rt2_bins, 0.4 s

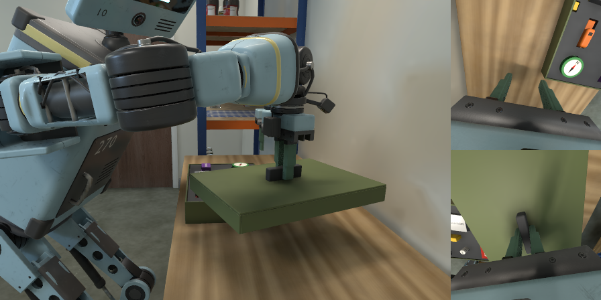R 547 -160 149, 1 0 -100, 54 -84 1, 16. L 533 233 113, -1 0 -100, -98 -20 1, 56. Base. Camera 499 -786 341, -11 97 -23, 99 12 1

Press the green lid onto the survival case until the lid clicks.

0 93 181 130 128 129 206 254 163 149 122 128 128 127 125 128 128 128
